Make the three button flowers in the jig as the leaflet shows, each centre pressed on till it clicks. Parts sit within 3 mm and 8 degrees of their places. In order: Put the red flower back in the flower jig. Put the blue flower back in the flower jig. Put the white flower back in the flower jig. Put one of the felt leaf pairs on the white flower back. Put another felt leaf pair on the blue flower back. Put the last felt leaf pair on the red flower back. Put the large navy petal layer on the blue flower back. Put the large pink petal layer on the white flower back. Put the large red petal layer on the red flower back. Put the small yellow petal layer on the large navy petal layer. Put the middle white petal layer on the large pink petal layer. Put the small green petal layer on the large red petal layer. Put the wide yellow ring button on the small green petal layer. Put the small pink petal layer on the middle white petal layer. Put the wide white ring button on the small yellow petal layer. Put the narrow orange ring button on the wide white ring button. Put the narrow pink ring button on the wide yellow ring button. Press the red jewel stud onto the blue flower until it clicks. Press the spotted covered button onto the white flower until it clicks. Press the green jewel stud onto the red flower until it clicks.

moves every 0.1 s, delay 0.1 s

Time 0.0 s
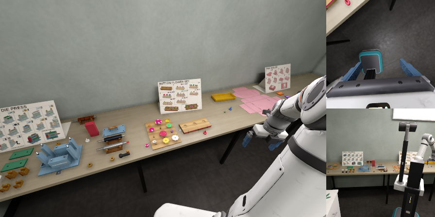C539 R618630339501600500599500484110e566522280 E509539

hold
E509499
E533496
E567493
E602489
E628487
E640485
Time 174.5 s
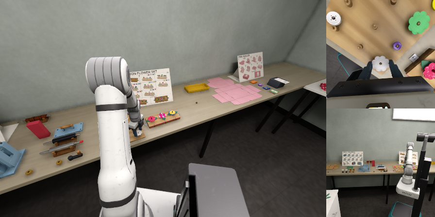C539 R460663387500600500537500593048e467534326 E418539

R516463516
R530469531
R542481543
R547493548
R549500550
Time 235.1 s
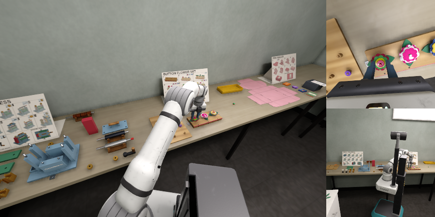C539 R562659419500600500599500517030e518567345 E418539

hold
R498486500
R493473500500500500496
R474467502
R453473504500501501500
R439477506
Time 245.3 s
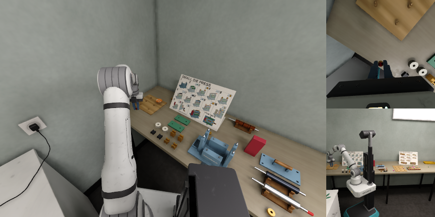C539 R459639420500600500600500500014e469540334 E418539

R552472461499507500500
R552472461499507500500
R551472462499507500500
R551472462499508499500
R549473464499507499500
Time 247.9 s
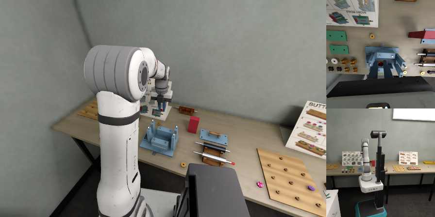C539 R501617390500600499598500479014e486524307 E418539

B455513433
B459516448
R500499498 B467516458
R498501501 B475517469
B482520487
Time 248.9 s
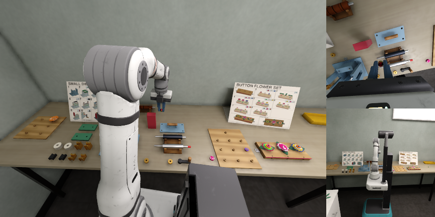C539 R500617390500600499598500479014e483524306 E418539

B484520507
B481520511
B477520515
R500500500500499500500 B474520517
B470519518
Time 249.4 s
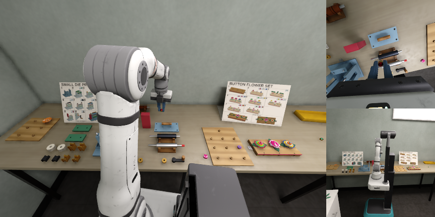C539 R500617390500600499598500479014e483524306 E418539

B467519518
B463518518
B460518518
B457517518
B455517519
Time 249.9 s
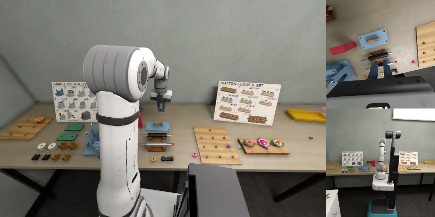C539 R500617390500600499598500480014e484524306 E418539

B452516519
B450515519
B447515519
R500500501 B445514519
R500500500 B444513519
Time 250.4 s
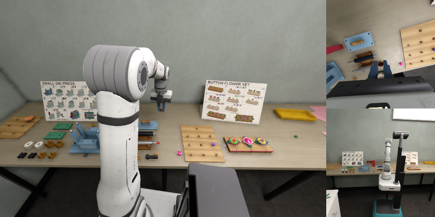C539 R500617390500600499598500480014e485524306 E418539

B442512519
B441512520
B439511520
B438510520
B438509520
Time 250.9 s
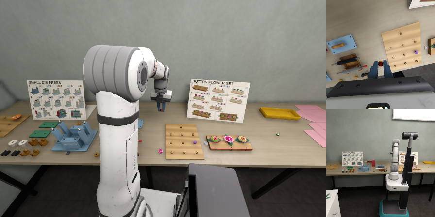C539 R500617390500600499598500480014e485524306 E418539

B438508520
B437507520
B436506521
B437505521
B437505521
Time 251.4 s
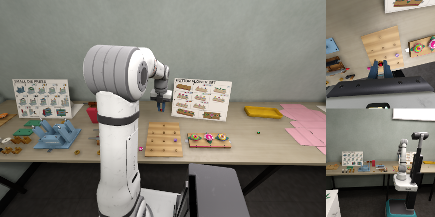C539 R500617390500600499598500480014e485524306 E418539

B438504521
B439503521
B440502521
B441501521
B442500521
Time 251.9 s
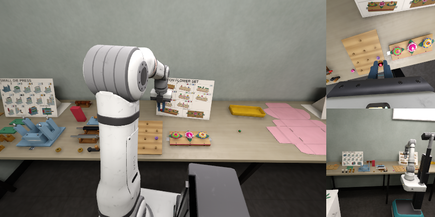C539 R500617390500600499598500480014e485524306 E418539

B444499520
R499500501 B445498518
R500500501 B448498516
B450497513
B452497512
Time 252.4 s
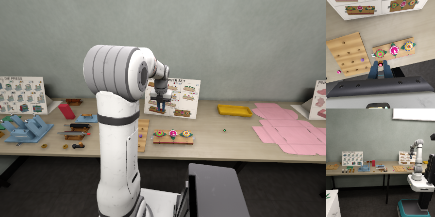C539 R500617390500600499598500480014e484524306 E418539

B454497509
B458496506
B461496504
B463496500
B466496496
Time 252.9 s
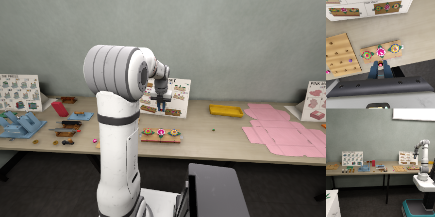C539 R500617390500600500598500480014e484524306 E418539

B470496494
B473496493
B476496492
B480496492
B484496491
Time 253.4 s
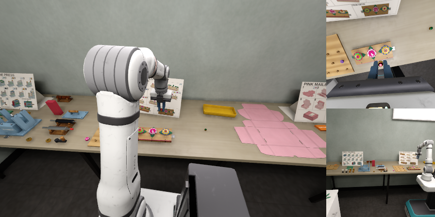C539 R500617390500600499598500480014e482524306 E418539

B487496492
B491496492
B495496492
hold
hold
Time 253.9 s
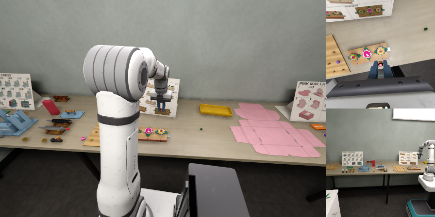C539 R500617390500600500598500480014e482524307 E418539

hold
hold
R499513499 B500500500
R499528498501501500500
R498546497
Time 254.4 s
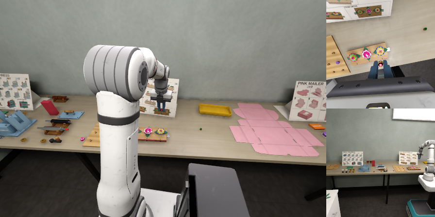C539 R500620390500600499598500480014e482525308 E418539

R497555496500502500500
R497560495
R498558495500501500500
R499546496501501500500
R499533498
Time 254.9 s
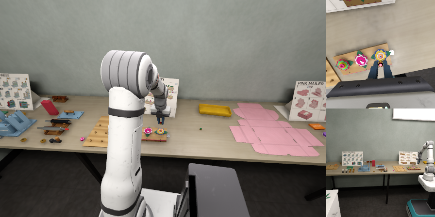C539 R499648388500600499598500478014e484531319 E418539

R500517500
R500506500
hold
hold
hold
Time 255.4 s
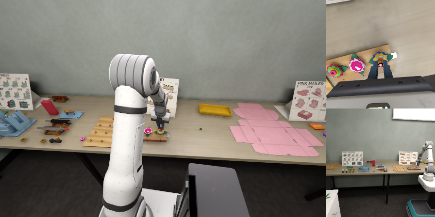C539 R499654388500600500597500477014e485532322 E418539

R500501500
R500503499
R500505499
R500506500500501500500
R500506500
R500506500
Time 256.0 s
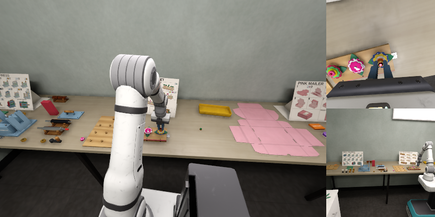C539 R499656388500600500597500477014e485533323 E418539

R500506499
R500508500
R500508499
R500510500
R500511500
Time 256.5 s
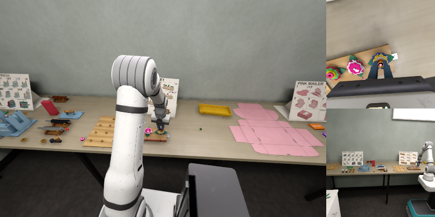C539 R499658388500600501597500476014e485533324 E418539

R500500500
hold
hold
hold
hold
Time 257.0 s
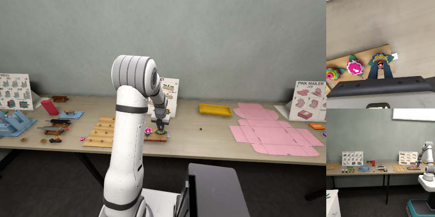C539 R499658388500600500597500476014e485533324 E418539

hold
R500500500500500500510
hold
hold
hold
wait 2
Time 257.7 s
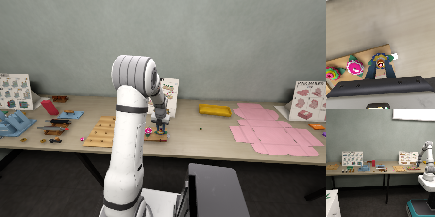C539 R499658388500600500597500476024e485533324 E418539

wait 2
R495487499500500500511
R487476499
R465478497
R444490496
R431498495499500500500
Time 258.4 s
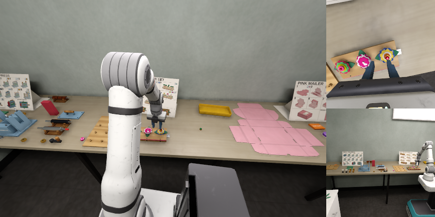C539 R486651387500600500597500476035e479529318 E418539

R429499494
R430500494
R430500494
R429500494500501500500
R429500494
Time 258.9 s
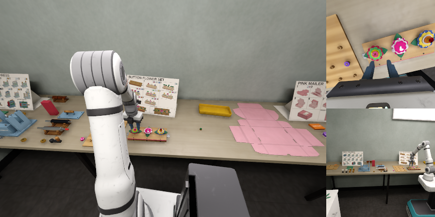C539 R450651384501600500597499476035e464529317 E418539

R429501495
R430501495
R430501495
R429500495
R429500495
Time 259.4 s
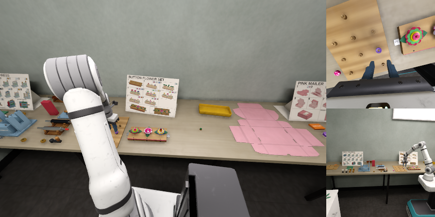C539 R415651381501600500597499475035e448533318 E418539

R429500495500501501500
R429500495
R429502495
R432510495
R439518495
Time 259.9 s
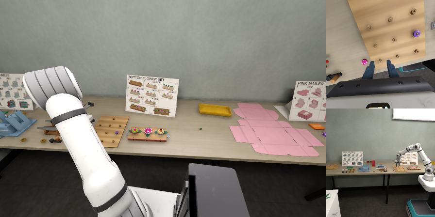C539 R380652378501600500597499475035e430542320 E418539

R458524497
R478525499
R494517500
hold
R500500500
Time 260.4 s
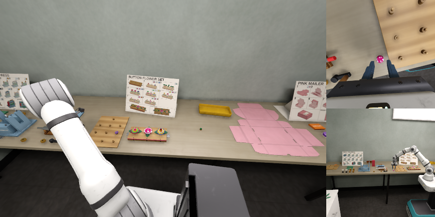C539 R368661377500600500597500474035e422550322 E418539

hold
hold
hold
R500508500
R499515501
R499519501
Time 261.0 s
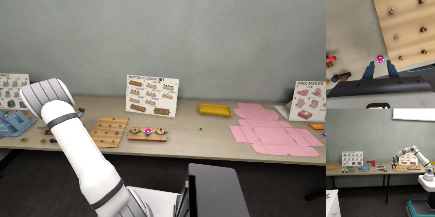C539 R368663377500600500597500475035e420551323 E418539

R499516500
R500511499
R500506500
R500502500
hold
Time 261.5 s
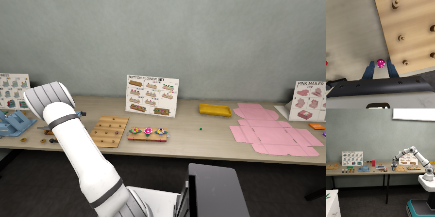C539 R367669377500600500597500475035e419554325 E418539

R500500500500500500465
hold
hold
hold
hold
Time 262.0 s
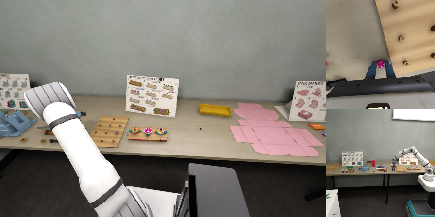C539 R367669377500600500597500475024e419554325 E418539

hold
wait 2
R501486500
R503471500
R516456502
R532455503
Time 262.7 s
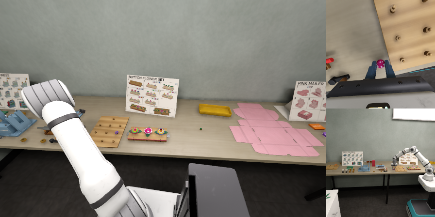C539 R370659377500600500597500475024e423548322 E418539

R550467506
R563485506
R569497507
R570499507
R569499507
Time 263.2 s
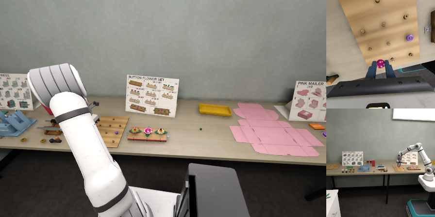C539 R400651380499600500597501475024e441536319 E418539

R569500508
R570500508
R570499507
R570499507
R569500507
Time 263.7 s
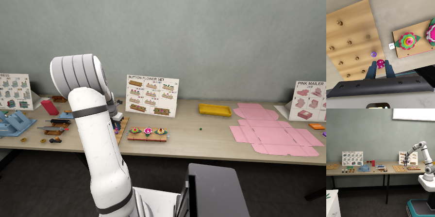C539 R435650384499600500597500475024e458531318 E418539

R569500508
R569500508
R568502507
R564506507
R548513506
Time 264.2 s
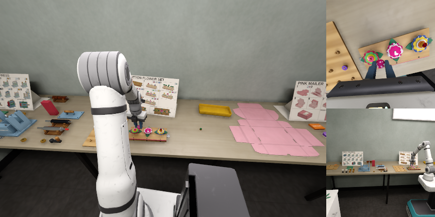C539 R469651388500600500597500475024e472530319 E418539

R529518504
R511514502
R503506501
hold
hold
R500501500
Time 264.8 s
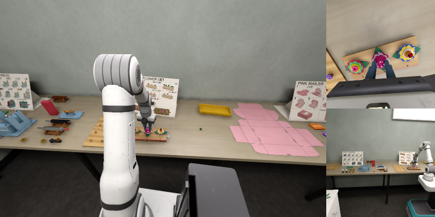C539 R477656389500600500597500475024e475532323 E418539

R499502500
R499504500
R500505500
R500506500
R500506500
